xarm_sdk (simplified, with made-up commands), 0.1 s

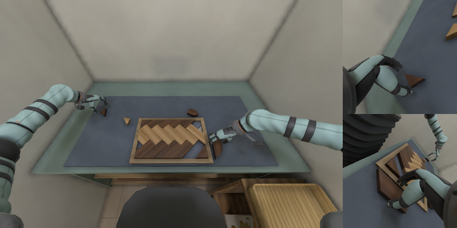R 375 -232 42, 0 0 -100, 3 100 0, 52, tips 13 7 105, 20 71 105, 6 72 105. L 594 426 60, 0 0 -100, -89 46 0, 58, tips 13 -4 105, 20 -74 105, 6 -75 105. Base. Head 0 45. Camera 125 0 570, 63 0 -77, 0 -100 0
right.set_servo_cartesian([375.4, -232.3, 42.4, -180.0, 0.0, 178.3])
right.set_gripper_position(551)
right.move_thumb(13.1, 6.7, 104.6)
right.move_index(20.3, 71.5, 105.3)
right.move_middle(5.6, 71.5, 105.5)
left.set_servo_cartesian([594.1, 426.4, 59.9, 179.8, 0.0, -117.4])
left.set_gripper_position(613)
left.move_thumb(12.6, -3.9, 104.5)
left.move_index(20.4, -74.5, 105.4)
left.move_middle(5.7, -74.8, 105.3)
base.move(0.0, 0.0, 0.0)
head.move(-0.1, 44.9)

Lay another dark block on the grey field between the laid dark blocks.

right.set_servo_cartesian([375.5, -232.3, 34.0, -180.0, 0.1, 178.3])
right.set_gripper_position(469)
right.move_thumb(13.1, 10.7, 104.6)
right.move_index(20.3, 66.5, 105.3)
right.move_middle(5.6, 66.5, 105.5)
left.set_servo_cartesian([593.9, 426.6, 59.6, 179.8, 0.0, -117.4])
left.set_gripper_position(619)
left.move_thumb(12.6, -3.0, 104.5)
left.move_index(20.4, -74.7, 105.4)
left.move_middle(5.7, -75.0, 105.3)
base.move(0.0, -0.1, 0.0)
